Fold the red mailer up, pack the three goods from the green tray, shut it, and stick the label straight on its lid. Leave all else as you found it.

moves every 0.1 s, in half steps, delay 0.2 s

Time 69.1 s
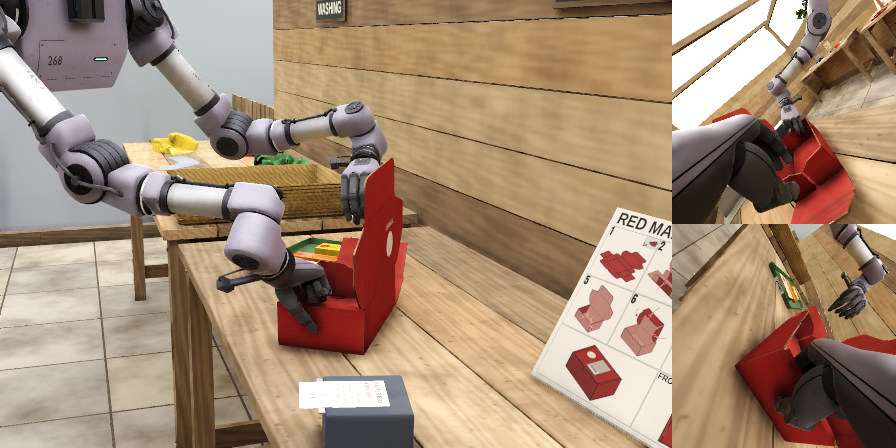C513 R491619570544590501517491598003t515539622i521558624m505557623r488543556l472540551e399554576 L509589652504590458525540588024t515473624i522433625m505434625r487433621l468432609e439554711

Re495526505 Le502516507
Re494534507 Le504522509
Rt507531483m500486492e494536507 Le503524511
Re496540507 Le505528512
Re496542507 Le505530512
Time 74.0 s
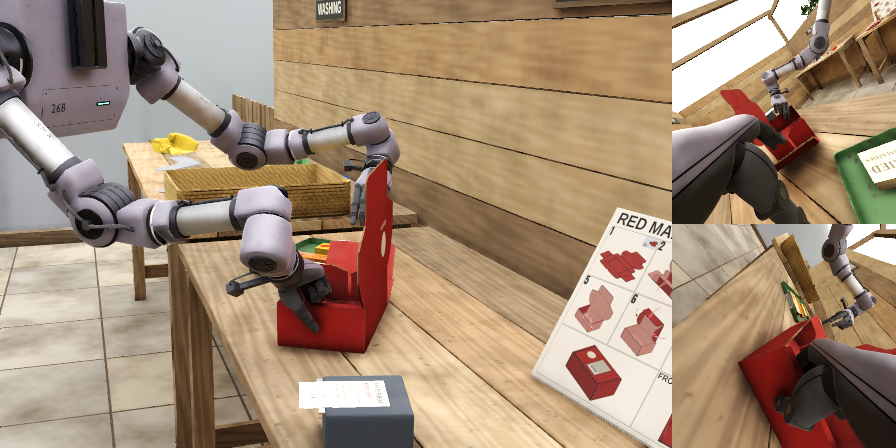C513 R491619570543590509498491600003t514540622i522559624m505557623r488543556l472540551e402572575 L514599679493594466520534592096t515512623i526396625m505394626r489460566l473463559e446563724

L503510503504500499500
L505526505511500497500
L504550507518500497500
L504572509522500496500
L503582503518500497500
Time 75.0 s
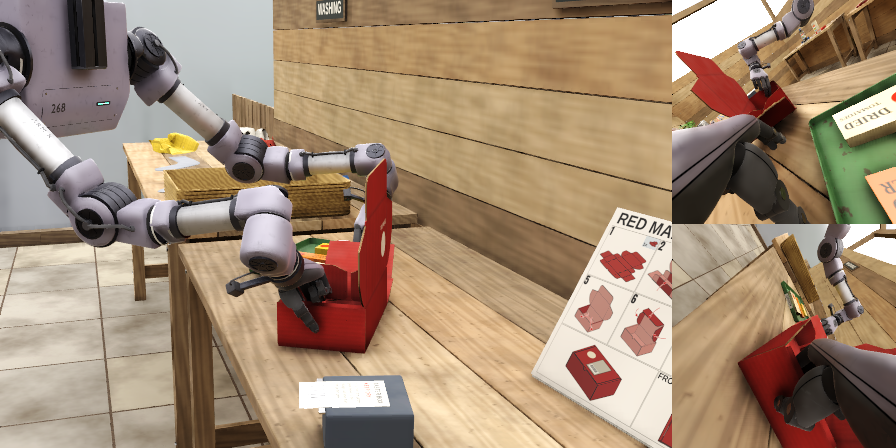C513 R491619570543590509498491600003t514540622i522559624m505557623r488543556l472540551e403572575 L515621679495598481521520596096t515512623i526396625m505394626r489460566l473463559e446569714

L486486453472500505500
Rt504529485m500485491 L486484455467500507500
L486480455469500506500
L485474456476500506500
L483474464484500504500
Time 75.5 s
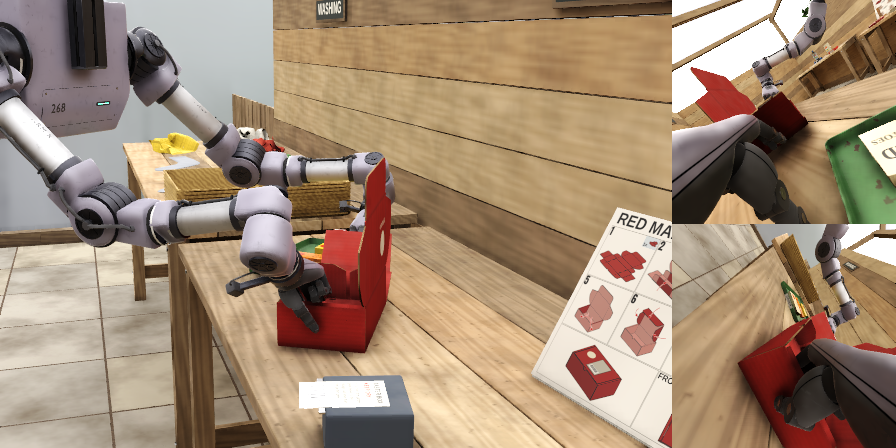C513 R491619570543590509498491600003t514540622i522559624m505557623r488543556l472540551e403572575 L511619664491591460519541589096t515512623i526396625m505394626r489460566l473463559e445571711

L487478472491500502500m500499499
L492486483496500501500
Lm500498499
R501500502500498500500
hold
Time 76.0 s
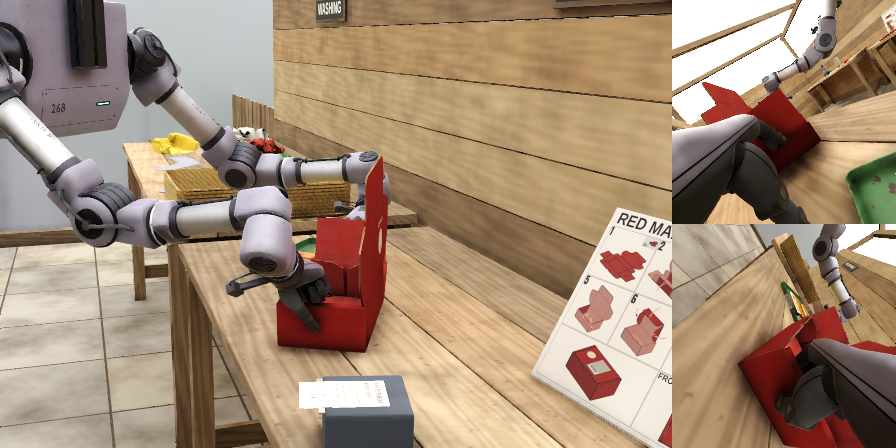C513 R491619570543590509498491600003t514540622i522559624m505557623r488543556l472540551e403572575 L508614656489586450518551584096t515512623i526396625m505395625r489460566l473463559e443573711

R500500500 Lm500498500
L497498495498500499500t500497501i500503501m500503500
L494490486496500501500t500494501i499506500m500507500
L487482473493500502500t500491501i499509500m500510500
L480478459489500503500t500490500i499510499m500510500
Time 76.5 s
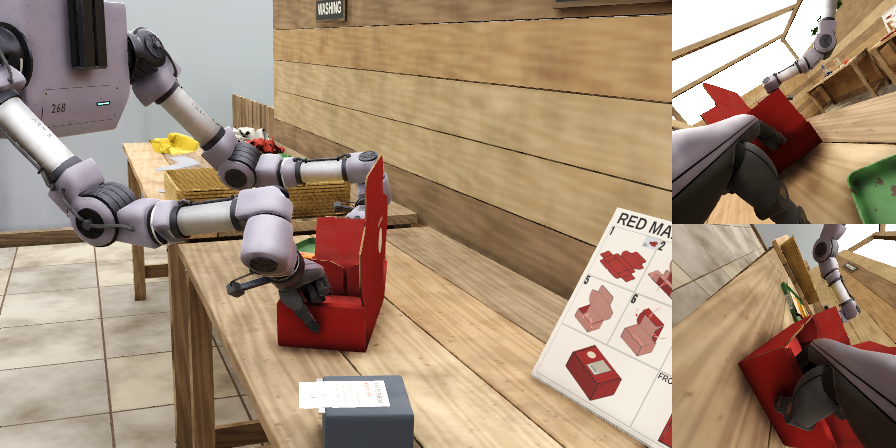C513 R491619570543590509497491600003t514540622i522559624m505557623r488543556l472540551e403572575 L508613656489586449518552584096t515511623i526397625m505396625r489460566l473463559e443573712

L474476449487500503500t500490500i499510500m500510500
L476478446489500503500t500490500i499510500m500510500
L479484447491500502500t500489500i499510500m500509500
L483486450494500500500t500489500i500505500
L486490453t500495500i500505500m500504500
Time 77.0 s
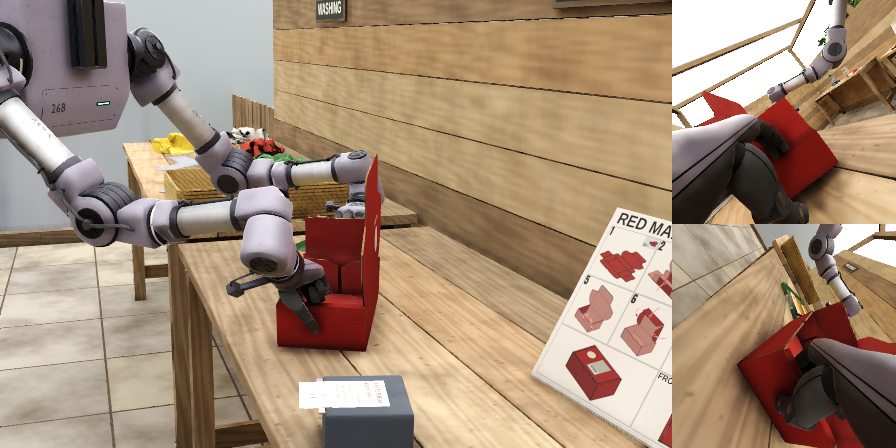C513 R491619570542590509497491600003t514540622i522559624m505557623r488543556l472540551e403572575 L502607643487580441517560578066t515495624i524414625m505415625r489460566l473463559e439576710

L488498453t500496500
L490506452t500494500i500503500m500503500r500500499
Rt505531483i499486494m500487492 L489516449504500501500t500498500i500494501m500495502r500499500
Ri499488495m500489493 L487522451506500500500i501488502m500490503r500500501
Rt507536480i499487494m500490494 L489524458511500497500i502480503m500484505r500500501
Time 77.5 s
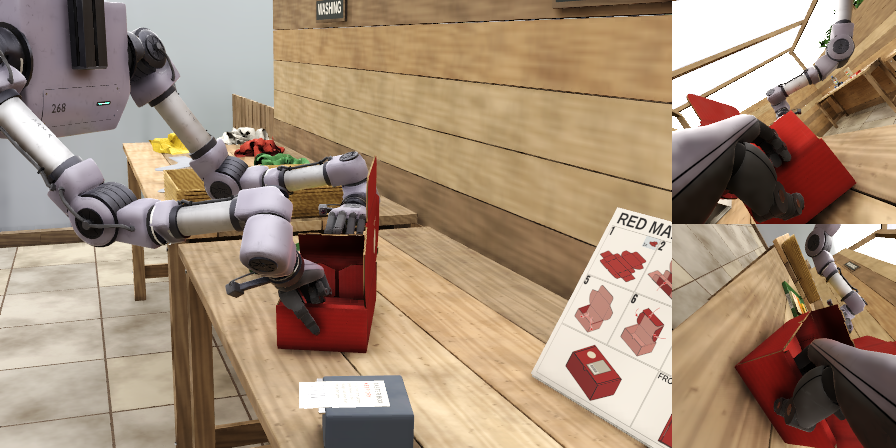C513 R491619568542590508498492600003t513537623i521556623m505554622r488543556l472540551e403572575 L499606632487579440517561577038t515485624i522434623m505431622r489460566l473463559e436580703

L491522471513500497500i502482502m500485504
Rt507534482i499485493m500488493 L498510493509500498500i500498500m500492502
Rm500487493 Li500503500m500497501
Lt500494500i500501500m500501499r500500499
L500502500t500490499i500502500m500506498r500500498l500499499
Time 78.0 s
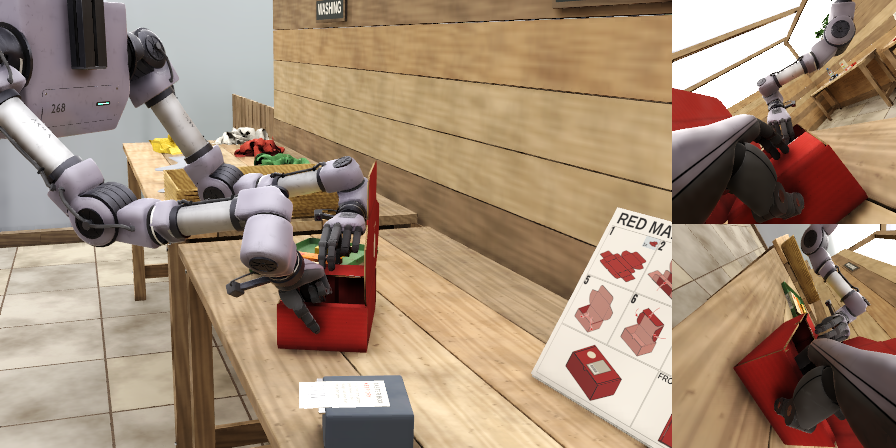C513 R491619570543590509498491600003t513538622i521556623m505555622r488543556l472540551e403572575 L497610625489584446517555582056t515486624i524417625m505414627r489460567l473463559e434583695

Lm500507498r500500497l500499498
Li500503500
Li500503500m500504500r500500498l500500498
hold
Lm500502500r500499499
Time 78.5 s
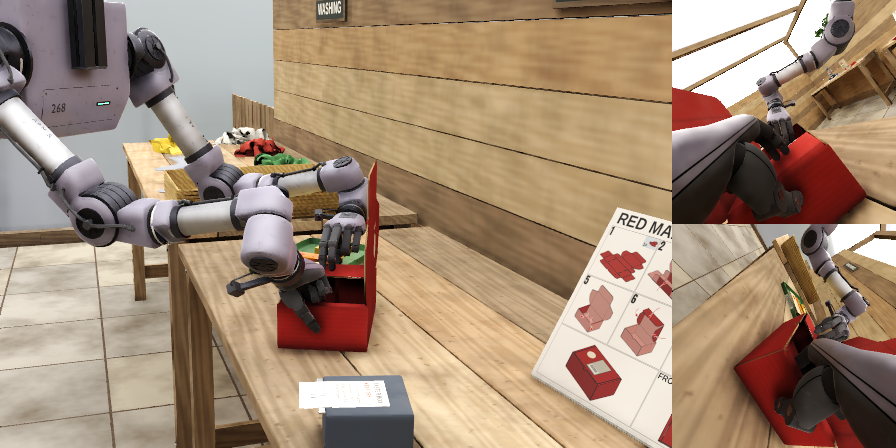C513 R491619570543590509497491600003t513538622i521556623m505555622r488543556l472540551e403572575 L498610625489584447517554582051t515483624i524418625m505417625r489460564l473462558e434583695

Lr500499499l500500499
L501502498501500498500
L500502500504500493500
L499504502507500483500l500500501
L501508502511498476500i500503500m500503500r500501501
Rt507532483m500486492 L503512505512498472500i500504500m500503500
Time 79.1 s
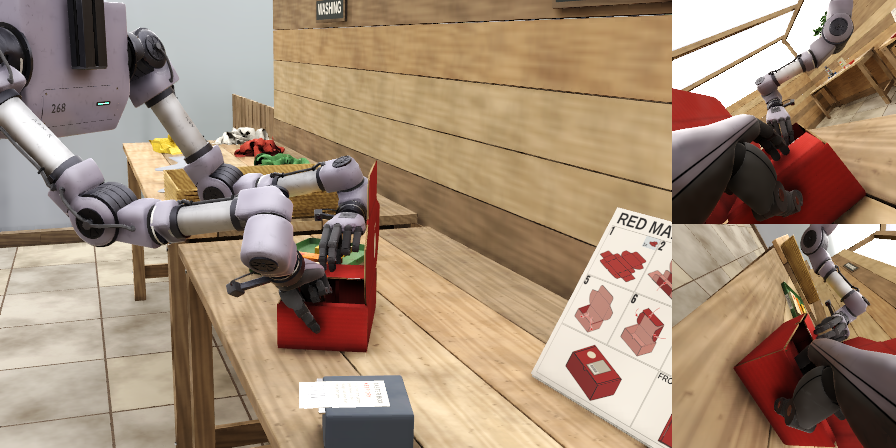C513 R491619570543590509497491600003t513538622i521556623m505555622r488543556l472540551e403572575 L498610625491585448519553583050t515482624i524418626m505417625r489459562l473462556e434583695

L503512505508498471500i500505500m500503500
L503514505505498472500m500503499
L503516503503498474500t500498500
L503516503502498476500t500496500m500502500
L505516504501498480500m500502500
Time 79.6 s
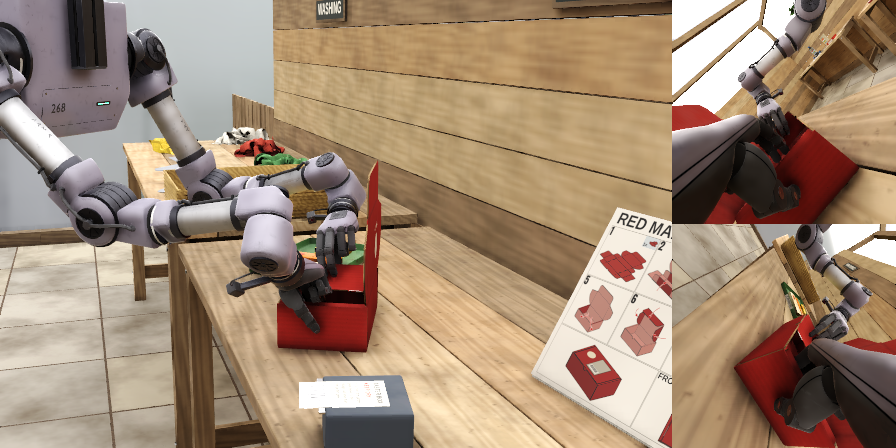C513 R491619570543590509497491600003t513538622i521557623m505555622r488543556l472540551e403572575 L499613627513588454529541587042t515477623i524418626m505421625r489460563l473462557e427586695

L505516504502498484500t500497500
L508514502501500488500t500497500i500505500m500502500
L508512502503498490500t500497500i500506500m500503500
L505508504502498492500t500495499i499507499m500503500
L501506502t500494499i499507499m500504500r500499499l500500499
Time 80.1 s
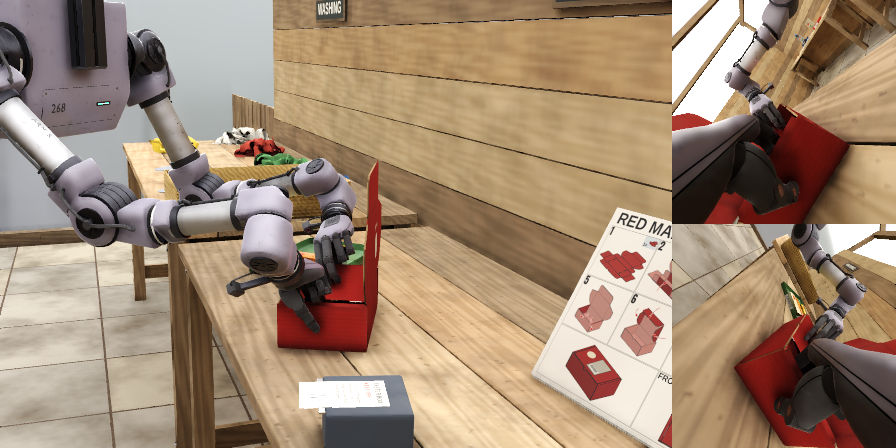C513 R491619570543590509497491600003t513538622i521557624m505555622r488543556l472540551e403572575 L501616627528585456534534588036t515472623i524420626m505424624r489460563l473462557e423588695

L501504502502498499500t501493498i499507499m500504499
Rt506532484i499484492 L501502502t501493498i499507499m500504499
L501502502502500501500t501492498i499508499m500504499r500500499
Lt501492498i499508499m500504499
Lt501491498i499508499m500504499l500500499
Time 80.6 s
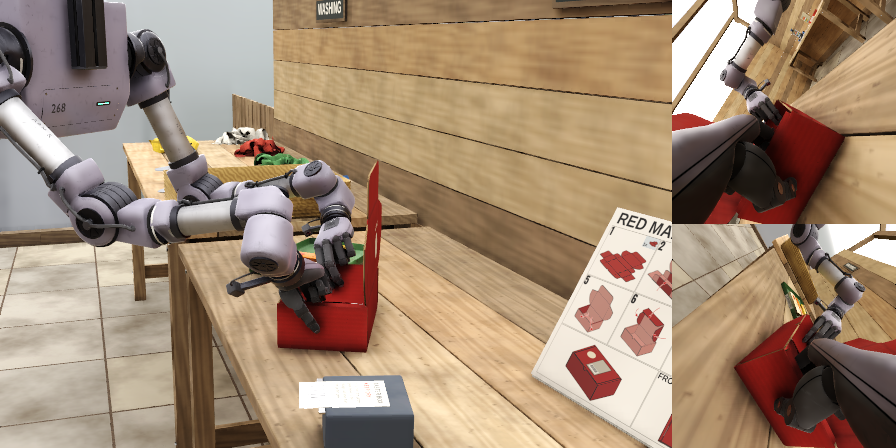C513 R491619570543590509497491600003t513538622i521557624m505555622r488543556l472540551e403572575 L502618628532585458534532589026t515467622i523424625m505429624r489459562l473462556e422588695

Lt501490497i499508499m500505499r500500499
Lt501489497i499508499m500505499l500499499
Lt501487496i499508499m500505499r500500499
Lt501486496m500505499r500500498l500499499
Lt502485495i500508498m500506499l500500499
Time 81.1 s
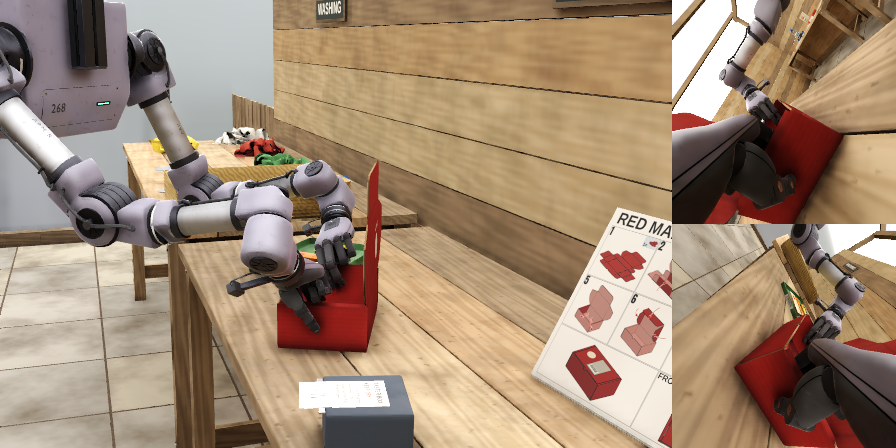C513 R491619570543590509497491600003t513538622i521557623m505556622r488543556l472540551e403572575 L502618628531585458534531589017t515464622i523430625m505433623r488458561l473462555e422588695

Lt502483494i499509498m500507498r500500498l500500498
L499500498t502482493i499510497m500508497
Lt502481492i499510497m500509497
Lt503480492i499511497
Rt505531484m500485491 Lt503479491m500509497
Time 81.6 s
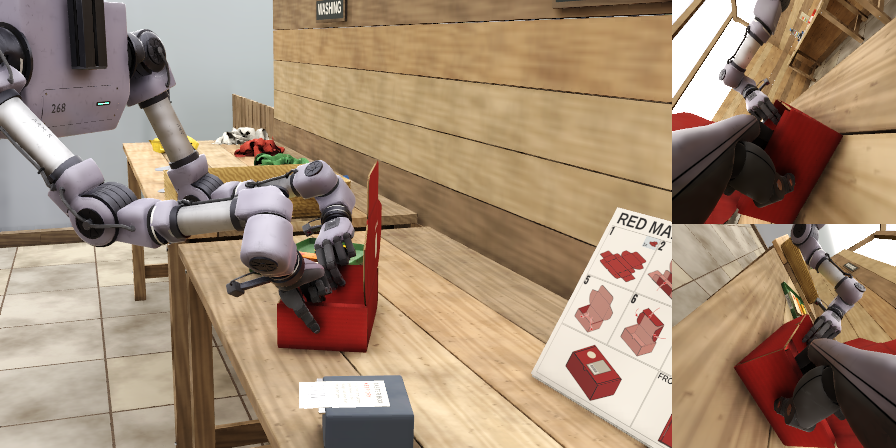C513 R491619570543590509498491600003t513538622i521557623m505555622r488543556l472540551e403572575 L502618628531585458534531589013t515462622i522432625m505435624r488458559l473461553e422588695

L501500498501500498500t503478490i499511497
L499500498505498497500t503477490i499511497m500510496
L499502496515492498500t504476489i499512497
L498504493524488496500t504475488i499513496m500511495
L498504491529486493500t504474488i499514496m500512495
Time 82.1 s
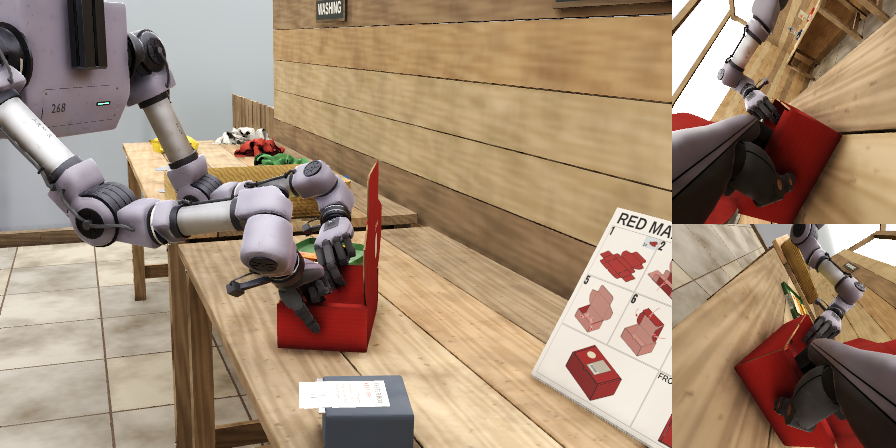C513 R491619570543590509498491600003t513538622i521557623m505555622r488543556l472540551e403572575 L502618628533586460534529590012t515461622i522434625m505436624r488458558l473461553e422589695

L498506493531486494500t504473487r500499500l500499500
L498508493531486494500t505472486m500511496
L498510493531486494500t506470485i499512496m500511496l500499499
L498510493526486495500
L497510495519490497500t506469483m500511496r500500499
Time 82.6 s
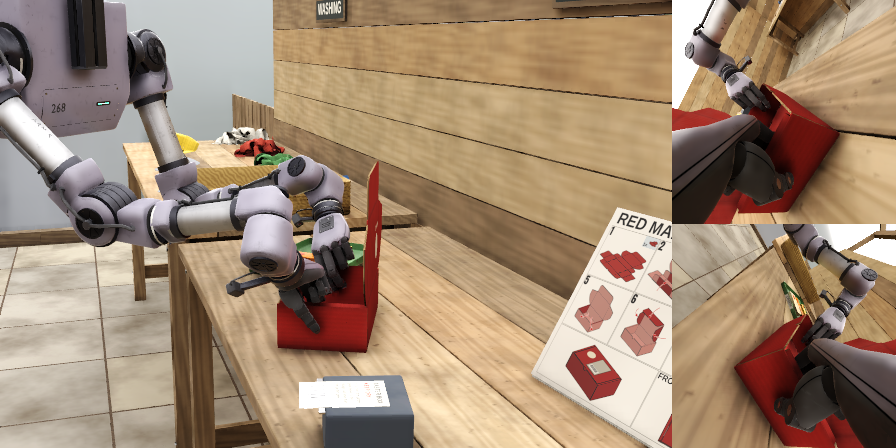C513 R491619570543590509498491600003t513538622i521557623m505555622r488543556l472540551e403572575 L502618628540590486523504597006t514460622i522438624m505440622r488458557l472460553e416591680

L499510496513494499500t507468482i499511497
L499510498506498500500t507467481
Lt508466480
Lt508465479i499511496m500511496r500500499l500500499
R499500502501502502500t504528487i499485493m500487492 L501508498499500504500t507469483i499509497m500509497
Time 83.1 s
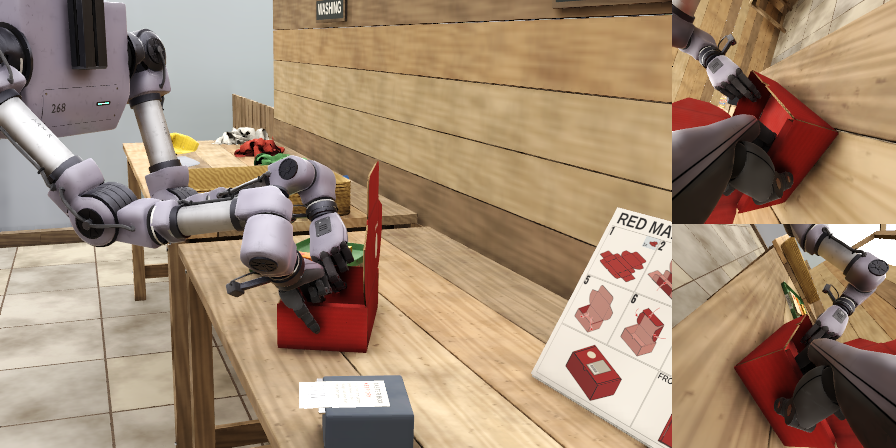C513 R491619570543590509498491600003t513538622i521557623m505555622r488543556l472540551e403572575 L502618628544590503516489598004t513459622i522440623m505442622r488458557l472460552e413590669

R499500504502506509500t503522490i499488494m500489493 L503508497495502511500t506474487i500507498m500507498
R499500504501512519500t503519493i499490496m500491495 L507506496492502521500t506477489i500504499m500505499
R499500504501516527500t503516494i499492496m500492495 L512506495490502528500t506479491i500503499m500503500
R498502506500518529500t503515495i499493497m500493496 L512504495487504534500t505481492i500502499r500499500
R498502506502516532500t503515495i500495498m500494497 L512504495486504536500t504483493m500503499
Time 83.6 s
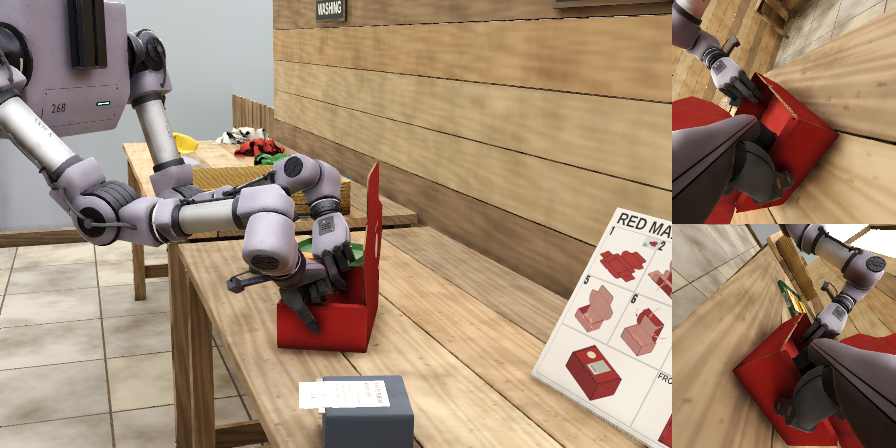C513 R491619570539592508502491600004t512537623i521556623m505555622r488543556l472540551e404571576 L502618628539592500517492598004t514459622i522440624m505442622r488458556l472460551e417589672

R497504503506514533500t504515495i500497499m500495498 L511506497490504537500t503484493i500501500m500503499
R498506501510510532500m500496498 L509508496494504536500m500502499
R494510500510506530500i500498499m500497498 L505512497497502532500t503483493i501499500
R492518500509504521500t505516495i500499500 L502520499499502525500t503481492m500501499
R490526499505502512500t506517495 L500526500t502483494i500504499m500503499
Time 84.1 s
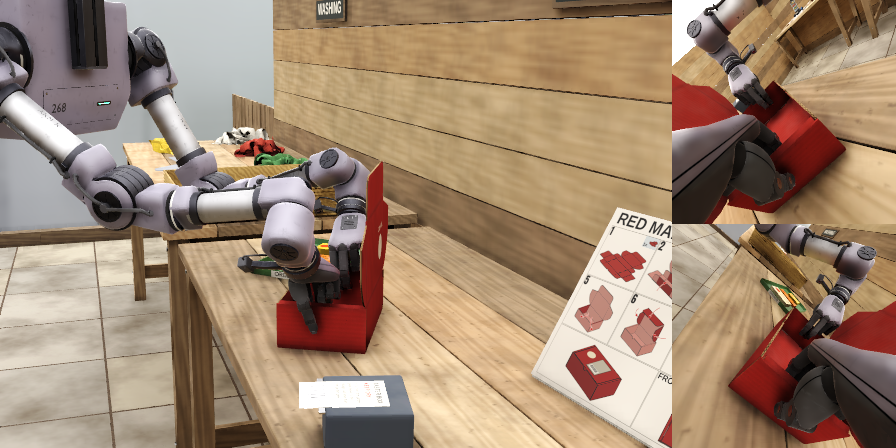C513 R490618570515599506518491598005t511534624i521554622m505554621r488543555l472540551e411563574 L505618627512599490521507597007t515462623i522440624m505441623r488456555l472460551e433583676

R488528499504502509500t506518493i500501500m500501501 L493530502i500504499
R488528499t506518494
Lm500502499
hold
hold
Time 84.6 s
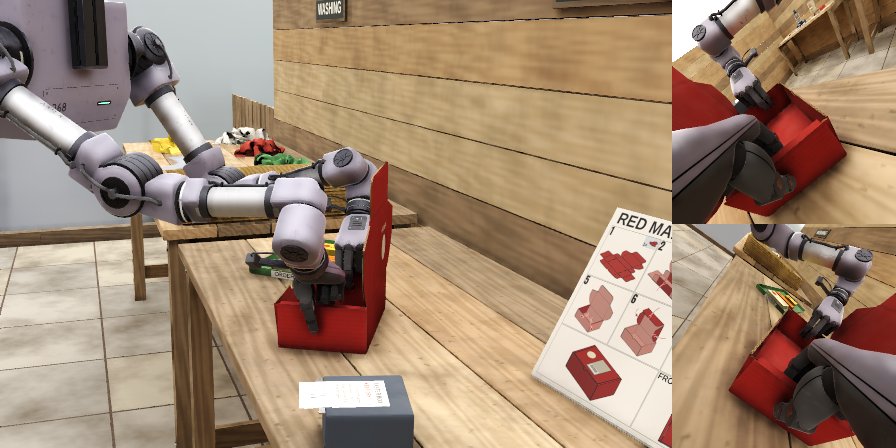C513 R491618571506599509520490598007t511533624i521555622m505555622r488543555l472540551e414558572 L506617626502599490523510597008t515464624i522441623m505442623r488456555l472460551e437580676

Lt502483494
R483528502t505516495i500500501 Lt502484494i500501500m500501499
R483530502t505513496i500502501m500502501 L488530505t502487496i500499500m500499500
R483532502t505511497 L488532505t502489496
Rt505510498i500503501m500503502 Lt501490497i500498500m500498500
R481532503t504509498m500502501 L488534505t501491498i500498501
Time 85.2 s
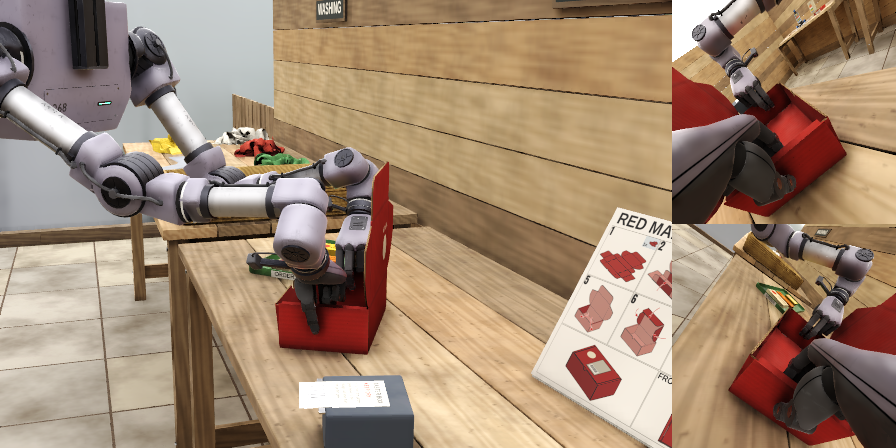C513 R492618570506599509520490598008t511533624i521555623m505555622r488543555l472540551e414558572 L506617626502599490523510597008t515464624i522440624m505441623r488456555l472460551e437580675

Rt504509498i500502501m500502501 Lt501492498m500498501
Rt504509498
Ri500501500 Lt501492498i500499500
Rt504508498 Lr500501501
Rm500501500 Lr500501502
